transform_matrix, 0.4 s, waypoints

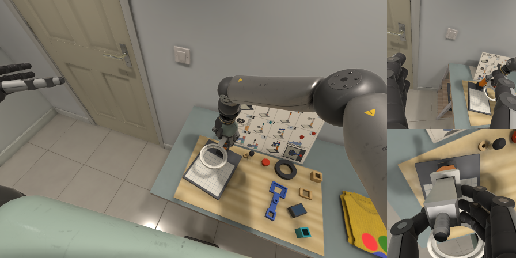R 590 0 956, 6 -5 -100, -38 -93 2, 19, tips 0 -20 144, 23 21 146, 0 16 146, -23 18 146. L 398 489 1335, 88 -30 -37, -23 -95 23, 126, tips 0 76 145, 23 -74 147, 0 -74 147, -23 -74 147. Base. Camera 126 22 1632, 58 15 -80, 25 -97 0
right matrix: 0.925 -0.376 0.060 0.590 -0.373 -0.927 -0.046 0.000 0.073 0.021 -0.997 0.956; gripper: 0.019; thumb: 0.000 -0.020 0.144; index: 0.023 0.021 0.146; middle: 0.000 0.016 0.146; ring: -0.023 0.018 0.146
left matrix: 0.415 -0.227 0.881 0.398 0.122 -0.946 -0.301 0.489 0.902 0.232 -0.365 1.335; gripper: 0.126; thumb: 0.000 0.076 0.145; index: 0.023 -0.074 0.147; middle: 0.000 -0.074 0.147; ring: -0.023 -0.074 0.147
base: 0.000 0.000 0.000

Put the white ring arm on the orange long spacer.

right matrix: 0.923 -0.380 0.059 0.589 -0.378 -0.925 -0.047 0.000 0.073 0.021 -0.997 0.951; gripper: 0.004; thumb: 0.000 -0.001 0.136; index: 0.023 0.007 0.142; middle: 0.000 0.006 0.142; ring: -0.023 0.009 0.143
left matrix: 0.415 -0.227 0.881 0.398 0.121 -0.946 -0.301 0.489 0.902 0.231 -0.365 1.336
